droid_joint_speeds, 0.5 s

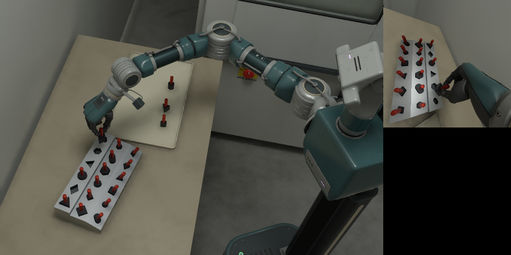R joints 86 66 -89 78 91 -51 -4, 633 -381 946, 0 0 -100, 96 26 0, 2, tips 15 34 124, 17 56 126, 7 45 64, -10 43 57, -22 41 52. Torso joints 668. Base. Camera 802 566 2213, -28 -55 -79, -94 34 10

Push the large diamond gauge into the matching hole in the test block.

[0.11, -0.61, -0.06, -0.49, 0.02, -0.04, 0.03, 1.00, 0.000, 0.000, 0.000, 0.000, 0.000, 0.000, 0.000, 0.000, 0.000, 0.000, 0.000, 0.000, 0.000, 0.000, 0.000, -0.002, 0.000, 0.000, 0.000]
